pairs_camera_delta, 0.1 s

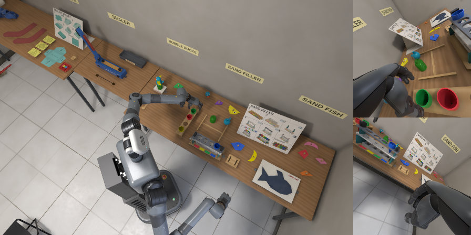R 302 557 1552, 4 46 89, 68 -66 31, 22, tips 17 27 123, 25 66 125, 6 66 125, -13 40 67. L 149 -80 1914, 5 46 89, -100 -1 6, 70, tips 16 -3 123, 27 -90 125, 6 -90 125, -13 -41 66. Base. Camera 1798, -5 -46 -89

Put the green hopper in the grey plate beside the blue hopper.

R: position x=+0 y=+0 z=+0 thumb thumb_x=+0 thumb_y=+0 thumb_z=+0 index index_x=+0 index_y=+0 index_z=+0 middle middle_x=+0 middle_y=+0 middle_z=+0 ring ring_x=+0 ring_y=+0 ring_z=+0 | L: position x=+0 y=+2 z=+2 rotation rx=-0.1 ry=+0.0 rz=+0.0 grip=-1 thumb thumb_x=+0 thumb_y=+0 thumb_z=+0 index index_x=+0 index_y=+1 index_z=+0 middle middle_x=+0 middle_y=+0 middle_z=+0 ring ring_x=+0 ring_y=+0 ring_z=-1 | base forward=+0 left=+0 turn_left=+0.0
